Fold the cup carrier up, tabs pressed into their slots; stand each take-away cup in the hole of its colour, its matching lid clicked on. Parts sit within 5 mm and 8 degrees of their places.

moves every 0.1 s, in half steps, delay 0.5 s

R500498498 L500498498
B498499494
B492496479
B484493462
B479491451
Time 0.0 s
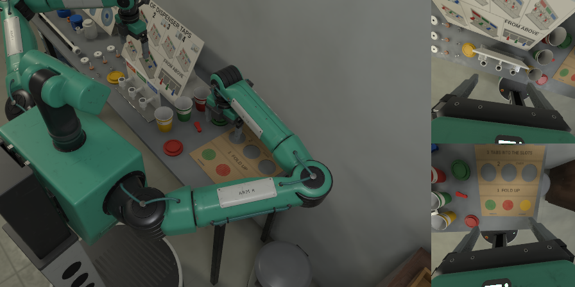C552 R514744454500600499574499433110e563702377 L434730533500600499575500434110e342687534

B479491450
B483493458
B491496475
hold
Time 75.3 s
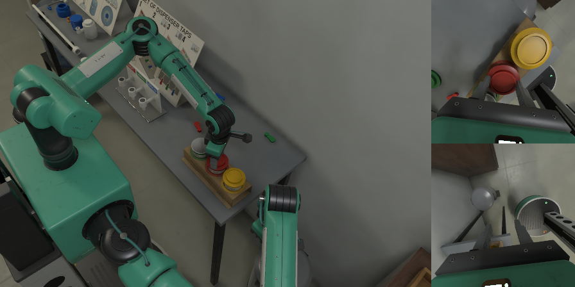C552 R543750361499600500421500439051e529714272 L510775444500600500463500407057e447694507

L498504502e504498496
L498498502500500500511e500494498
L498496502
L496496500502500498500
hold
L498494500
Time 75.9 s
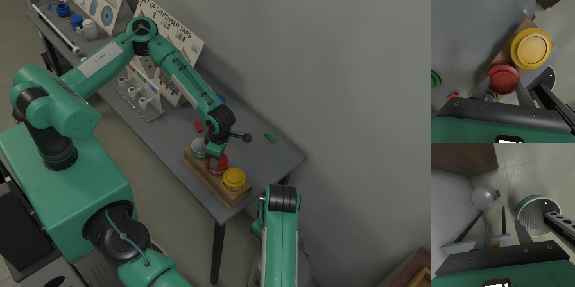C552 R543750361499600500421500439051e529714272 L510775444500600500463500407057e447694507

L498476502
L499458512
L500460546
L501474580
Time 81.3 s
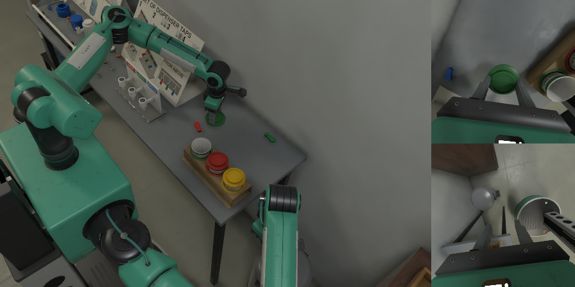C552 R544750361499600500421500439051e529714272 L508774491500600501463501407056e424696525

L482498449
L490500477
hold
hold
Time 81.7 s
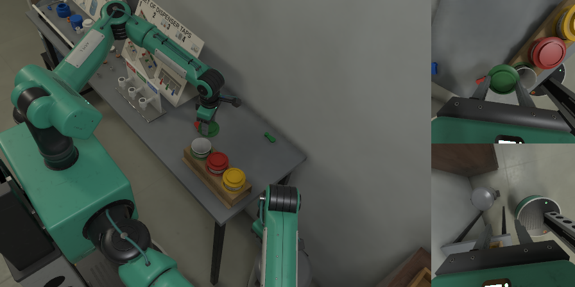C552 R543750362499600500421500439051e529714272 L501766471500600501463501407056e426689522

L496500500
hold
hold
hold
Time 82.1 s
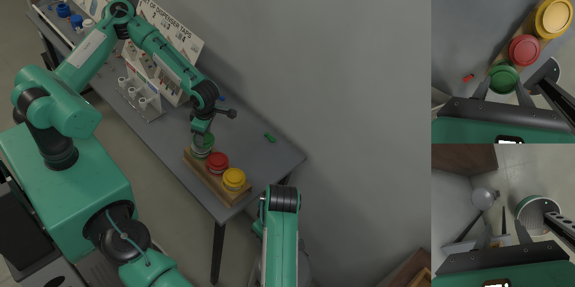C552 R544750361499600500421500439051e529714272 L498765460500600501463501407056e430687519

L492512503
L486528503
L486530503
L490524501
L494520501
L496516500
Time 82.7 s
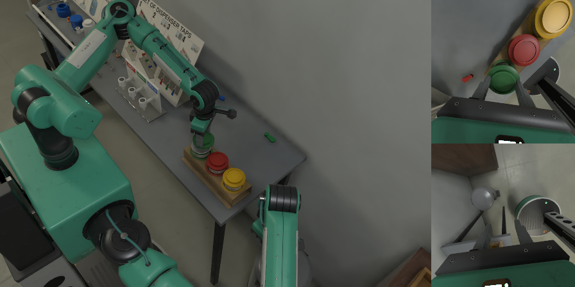C552 R544750362499600500421500439051e529714272 L498765460500600500463500407056e430687519

L498516500
L498516500
L498518500
L498516500e504506500
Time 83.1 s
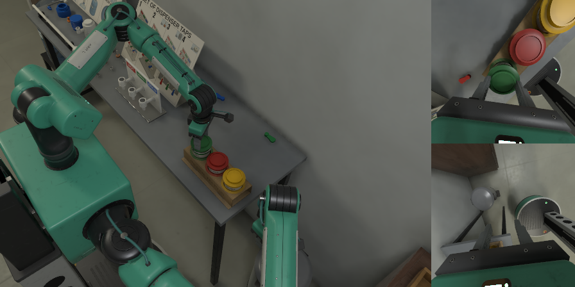C552 R543750362499600500421500439051e529714272 L495771460500600500463500407056e429690520

L496516500500500500497e506506497
Le504508500
hold
hold
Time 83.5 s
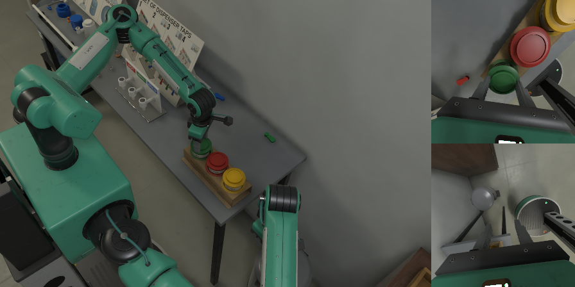C552 R543750361499600500421500439051e529714272 L496775460500600501463500407057e430693521

hold
hold
L496506502
L496498502500500500511
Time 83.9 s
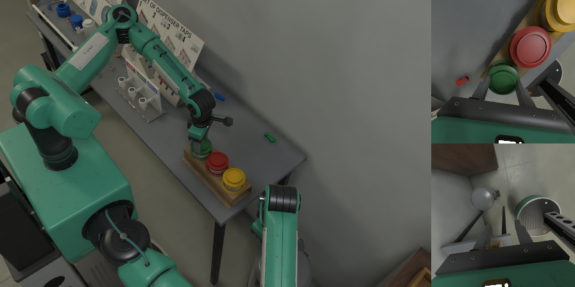C552 R543750361499600500421500439051e529714272 L496775460500600500463500407057e430692520

L496496500
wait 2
L498494500
L498480500
L498460500
L496438498e492468495
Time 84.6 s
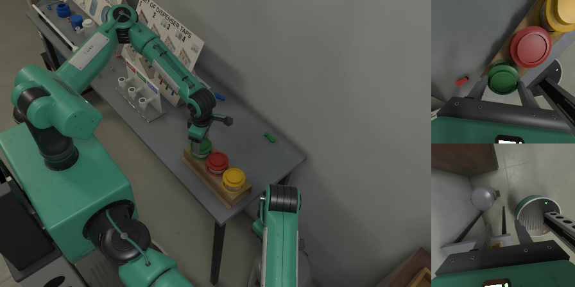C552 R544750362499600500421500439051e529714272 L495775460500600500463500407068e430693521

L492422497500500500511e485456493
L479418486e482456496
L464426473500500500515e482460496
L453442462e484466495
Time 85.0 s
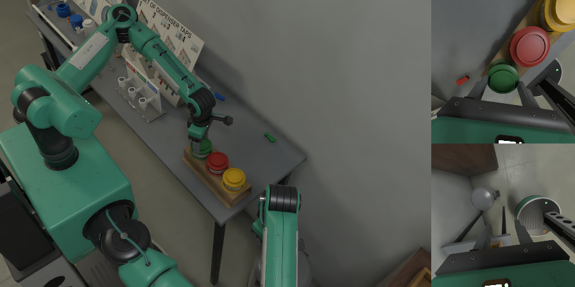C552 R544750362499600500421500439051e529714272 L495773460500600500463500407068e429692521

L446460458500500500507e486472495
L455472464
L468482475
L483492487
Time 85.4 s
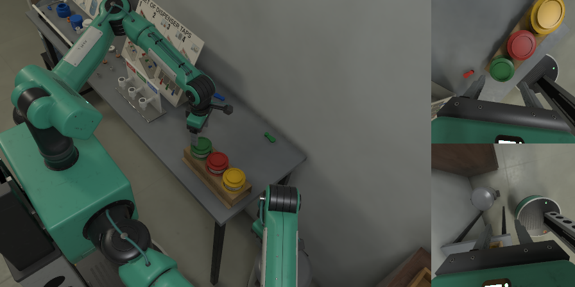C552 R544750361499600500421500439051e529714272 L494758459500600500463500407079e426683520

hold
hold
hold
hold
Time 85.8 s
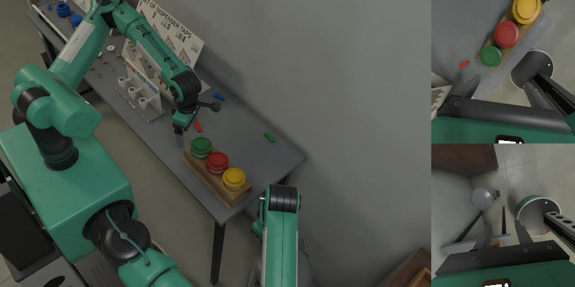C552 R543750361499600500421500439051e529714272 L484748451500600501463501407100e422676519

hold
hold
hold
hold
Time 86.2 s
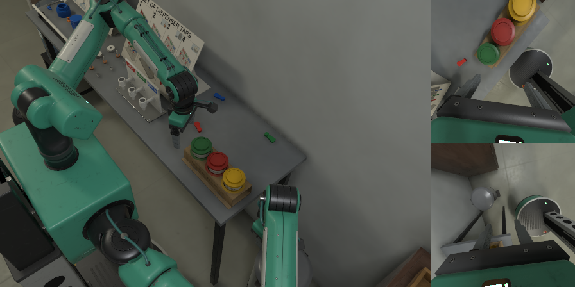C552 R544750362499600500421500439051e529714272 L482747449500600500463500407100e422675518

hold
L496498500
hold
hold
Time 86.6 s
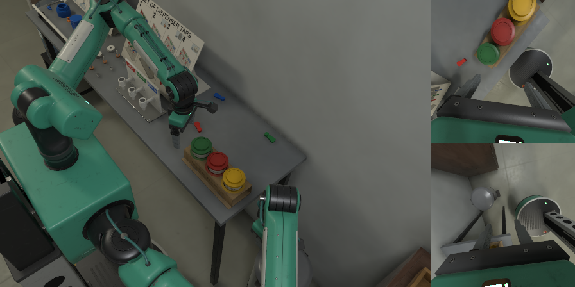C552 R544750362499600500421500439051e529714272 L482747449500600500463500407100e422675518

hold
hold
hold
hold
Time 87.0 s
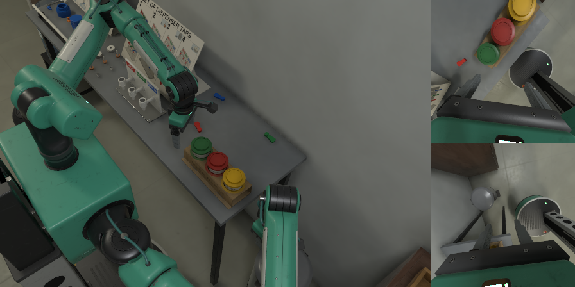C552 R544750362499600500421500439051e529714272 L482747449500600500463500407100e422675518

done
